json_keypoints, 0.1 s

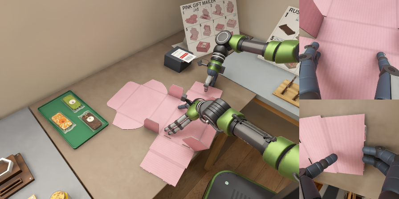R 443 -232 12, 0 20 -98, 2 -98 -20, 50, tips 0 -33 130, 12 34 131, -12 35 131. L 490 26 20, 64 12 -76, 14 -99 -5, 126, tips 0 74 146, 12 -74 147, -12 -74 146. Base. Camera 302 547 692, 36 -59 -72, -85 -53 1
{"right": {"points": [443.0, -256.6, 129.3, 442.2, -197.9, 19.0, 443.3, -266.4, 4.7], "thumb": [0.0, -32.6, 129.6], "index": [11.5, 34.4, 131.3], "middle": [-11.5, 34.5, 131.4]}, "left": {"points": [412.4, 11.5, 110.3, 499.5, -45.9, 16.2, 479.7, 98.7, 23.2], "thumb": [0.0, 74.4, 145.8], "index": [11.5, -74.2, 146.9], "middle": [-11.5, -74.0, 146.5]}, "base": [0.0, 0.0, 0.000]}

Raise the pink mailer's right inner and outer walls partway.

{"right": {"points": [443.5, -250.8, 147.9, 442.5, -198.9, 36.2, 443.4, -252.9, 24.7], "thumb": [0.0, -32.8, 129.2], "index": [11.5, 29.4, 130.3], "middle": [-11.5, 29.5, 130.4]}, "left": {"points": [412.2, 12.4, 99.8, 497.3, -39.1, 4.3, 478.6, 95.6, 12.0], "thumb": [0.0, 70.4, 146.8], "index": [11.5, -74.1, 147.0], "middle": [-11.5, -59.4, 150.8]}, "base": [0.1, 0.1, 0.000]}
